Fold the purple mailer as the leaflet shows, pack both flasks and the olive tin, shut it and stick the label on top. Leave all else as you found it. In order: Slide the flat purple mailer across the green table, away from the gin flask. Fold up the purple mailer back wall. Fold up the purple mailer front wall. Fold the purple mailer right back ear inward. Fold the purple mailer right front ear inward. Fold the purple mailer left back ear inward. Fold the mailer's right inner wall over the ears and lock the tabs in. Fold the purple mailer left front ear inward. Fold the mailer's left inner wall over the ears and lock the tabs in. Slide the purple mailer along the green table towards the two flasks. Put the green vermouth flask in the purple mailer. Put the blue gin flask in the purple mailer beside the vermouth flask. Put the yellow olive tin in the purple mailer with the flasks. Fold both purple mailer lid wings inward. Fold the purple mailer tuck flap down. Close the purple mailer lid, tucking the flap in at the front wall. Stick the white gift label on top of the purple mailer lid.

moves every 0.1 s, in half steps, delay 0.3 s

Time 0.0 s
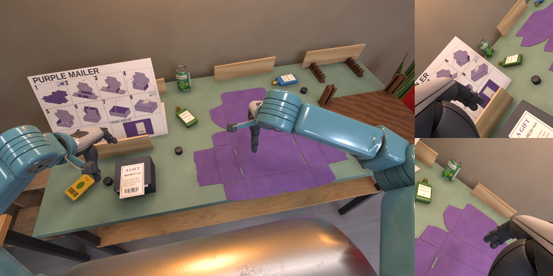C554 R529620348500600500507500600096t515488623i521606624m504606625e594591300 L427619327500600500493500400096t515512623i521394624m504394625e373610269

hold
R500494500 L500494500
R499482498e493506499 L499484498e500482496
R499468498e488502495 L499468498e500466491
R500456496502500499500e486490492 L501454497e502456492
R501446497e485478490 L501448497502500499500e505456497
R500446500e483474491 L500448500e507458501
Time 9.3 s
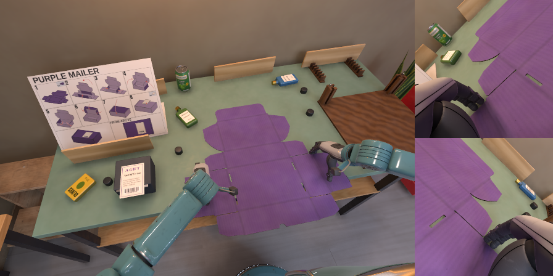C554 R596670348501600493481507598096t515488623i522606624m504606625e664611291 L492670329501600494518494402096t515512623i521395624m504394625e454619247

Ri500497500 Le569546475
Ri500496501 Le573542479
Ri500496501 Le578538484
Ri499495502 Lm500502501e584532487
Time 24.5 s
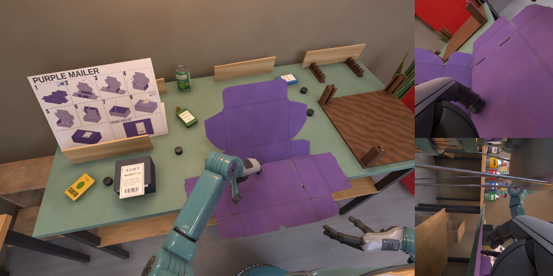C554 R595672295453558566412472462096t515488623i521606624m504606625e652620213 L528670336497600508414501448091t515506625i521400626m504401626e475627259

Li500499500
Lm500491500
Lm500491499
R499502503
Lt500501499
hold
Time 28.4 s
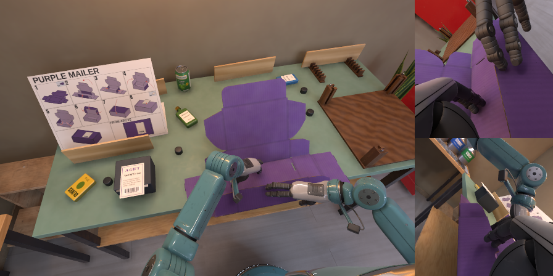C554 R556665316470594518408467522096t515488623i521606624m503609625e631638247 L528670336496600508415501448089t515505625i521400626m504401625e475627259

Rm496500501 L500518496t501500500
Rm496500501 Lm502498500
hold
Rm496499501 Lt501501500m502497500
hold
Rm495499500 Li501499500
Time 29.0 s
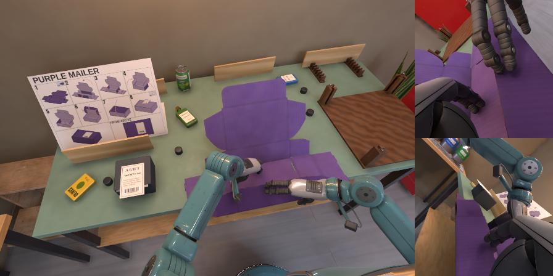C554 R556665317469594517409466524096t515488623i521606624m505608625e632638247 L528671336496600508415501448090t515505624i521400625m504400625e475627259

Lt501501500
Li501500501
Rm495498501 Lt501502500
Lm501497501
hold
Rm495498501
Rm495497501 Li499500499
hold
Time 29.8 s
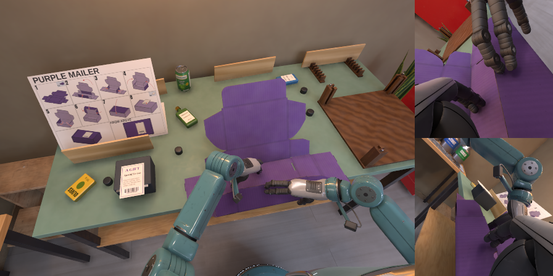C554 R556665317469594517409466524096t515488623i521606624m505607625e632638247 L528671336496600508415501448091t515506625i521400626m504400625e475627259

Lm502496501
R504508507
Rm495497501
Lt500501499
hold
Rm495496501 Li501500501m501496501
hold
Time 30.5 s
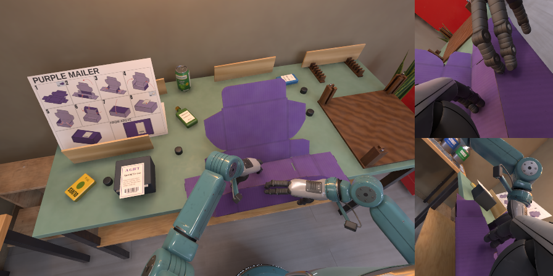C554 R556665317469594517409466524096t515488623i521606624m504607625e632638247 L528671336496600509415501448091t516506625i521400625m504400625e475627259

hold
hold
hold
hold
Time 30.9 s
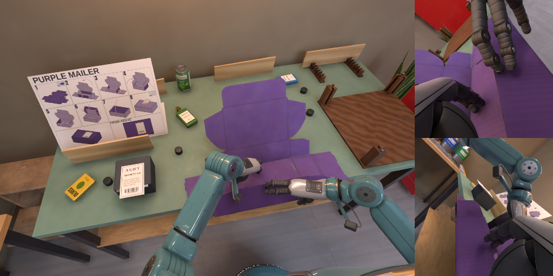C554 R556665317469594517409466524096t515488623i521606624m503607625e632638247 L528671336496600509415502448092t515507624i521400626m504399626e475627259

Li500501499
hold
Lm502497500
Rm496496501 Lt500500501i500499500
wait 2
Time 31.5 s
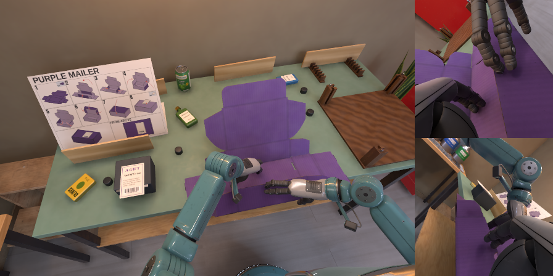C554 R556665317469594517409466524096t515488623i521606624m503607625e631638247 L528671336496600509415502448092t515507624i521401625m504399626e475627259

Rm497495501
Lm502498501
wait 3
Rm497495502
hold
Lt500500499
Lm502499500
hold
Lm502499501
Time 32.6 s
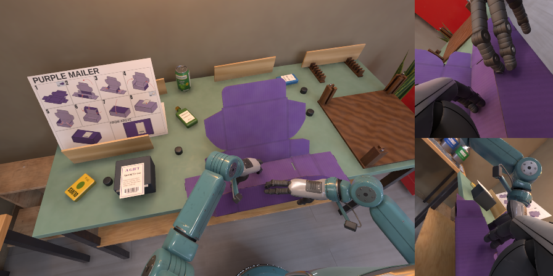C554 R556665317469594517409466524096t515488623i521606624m504606626e631638247 L528671336496600509415501448092t515507625i521400625m504399625e475627259

Rm497496500
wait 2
Lt500499501
hold
Lm502499501
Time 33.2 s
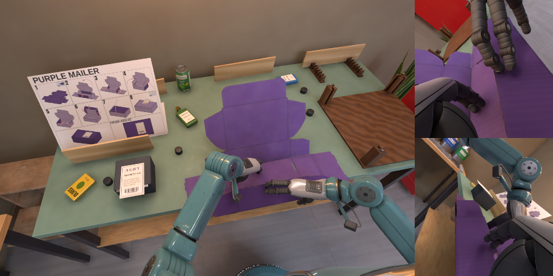C554 R556665317469594517409466524096t515488623i521606624m504607625e631638247 L528671336496600509415501448093t515507624i521400625m504399625e475627259

Rm497495501
Lt500499500m502500501
hold
hold
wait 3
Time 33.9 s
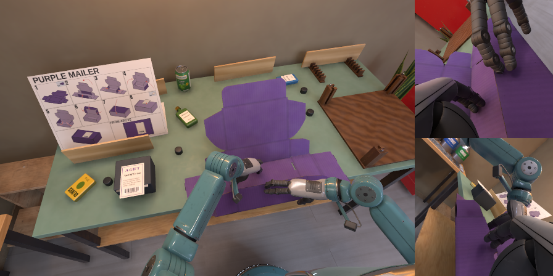C554 R556665317469594517409466524096t515488623i521606624m504607625e631638247 L528671336496600509415501448092t515507624i521400625m504399625e475627259

Rm498495502 Lt501498501
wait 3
Rm497495501
hold
Lt500499500m503501501
hold
hold
Lm502501501
hold
R506506499503500496500m497495500
R509500488511494496500e534492499
